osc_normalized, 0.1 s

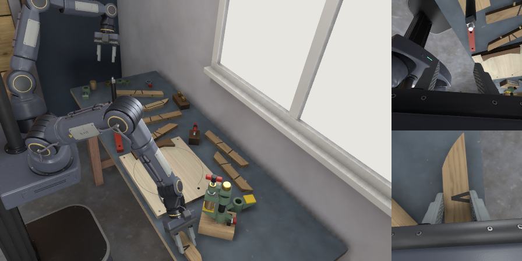R 351 -662 25, -1 -58 -82, -100 1 0, 40. L 454 226 331, -30 -40 -87, 83 -56 -3, 56. Base. Camera -51 -1126 1020, 50 61 -61, 81 -58 9

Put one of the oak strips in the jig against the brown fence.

[-0.003, 0.072, 0.086, 0.001, 0.002, 0.042, 0.45, 0.053, 0.029, -0.051, 0.044, -0.048, -0.094, -0.02, 0.000, 0.000, 0.000]
